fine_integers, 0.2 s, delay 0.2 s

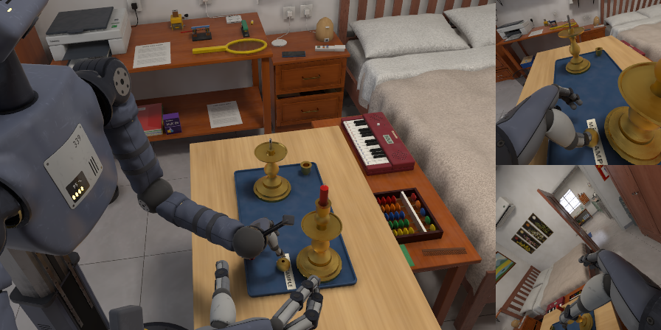R 520 -210 556, 6 98 -19, 100 -6 -2, 96, tips 15 -12 123, 21 106 124, 4 106 125, -13 107 122, -28 104 102. L 456 222 89, 39 21 -90, 45 -89 -2, 54, tips 15 -12 124, 24 -81 125, 6 -81 125, -10 -40 66, -21 -39 60. Camera 592 -514 1005, -20 74 -64, 98 21 -6
52033,-20986,55636,-14014,-12992,-11438,9600,1494,-1203,12307,2112,10563,12425,395,10631,12533,-1255,10666,12163,-2814,10435,10223,45587,22189,8896,-28678,-6733,-6587,5421,1470,-1204,12441,2380,-8143,12536,593,-8107,12526,-1020,-4013,6566,-2101,-3897,5979

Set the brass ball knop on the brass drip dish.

52035,-20950,55649,-14030,-12984,-11451,9600,1492,-1200,12307,2112,10562,12425,393,10631,12533,-1256,10666,12164,-2815,10434,10224,45245,19154,6651,-28203,-7770,-7023,5419,1477,-1232,12420,2384,-8167,12535,588,-8023,12522,-1028,-4001,6567,-2064,-3902,5980
